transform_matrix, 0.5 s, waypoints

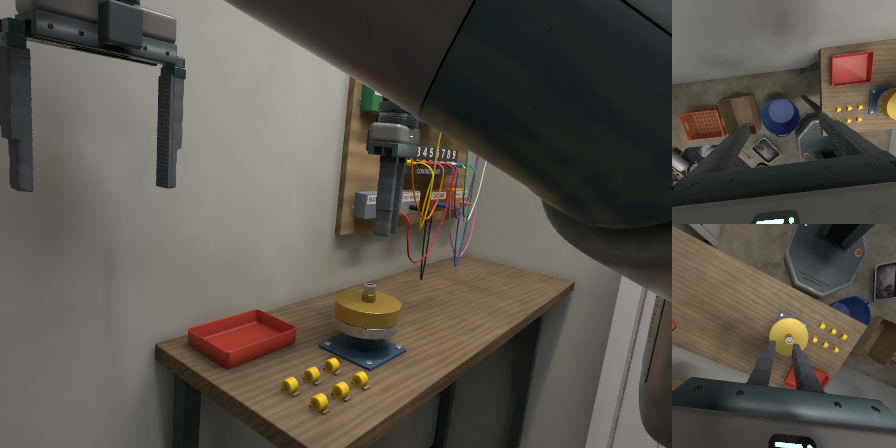R 515 -102 216, -1 0 -100, -26 97 0, 31. L 588 330 292, 0 0 -100, 0 -100 0, 128. Base. Camera 125 545 349, 60 -78 -18, -78 -62 9
right matrix: -0.966 -0.260 -0.005 0.515 -0.260 0.966 0.001 -0.102 0.004 0.003 -1.000 0.216; gripper: 0.031
left matrix: 1.000 0.001 -0.002 0.588 0.001 -1.000 0.000 0.330 -0.002 0.000 -1.000 0.292; gripper: 0.128
base: 0.000 0.000 0.000

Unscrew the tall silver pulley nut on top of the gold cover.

right matrix: -0.600 0.800 -0.003 0.523 0.800 0.600 -0.001 -0.083 0.001 -0.003 -1.000 0.155
left matrix: 1.000 0.000 -0.002 0.588 0.000 -1.000 0.000 0.330 -0.002 0.000 -1.000 0.292
